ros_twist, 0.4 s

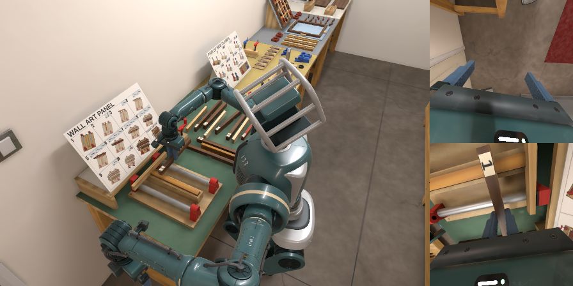R 460 -118 127, -1 -1 -100, 97 -25 -1, 17. L 370 448 230, 0 0 -100, -90 43 0, 110. Base. Camera 69 730 1059, 17 -71 -68, -97 -23 1

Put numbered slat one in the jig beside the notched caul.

right_twist: {linear: {x: 0.134, y: 0.151, z: -0.007}, angular: {x: 0.00, y: 0.00, z: 0.00}}
right_gripper: {position: 0.000}
left_twist: {linear: {x: 0.000, y: 0.000, z: 0.000}, angular: {x: 0.00, y: 0.00, z: 0.00}}
left_gripper: {position: 0.110}
cmd_vel: {linear: {x: 0.000, y: 0.000}, angular: {z: 0.000}}
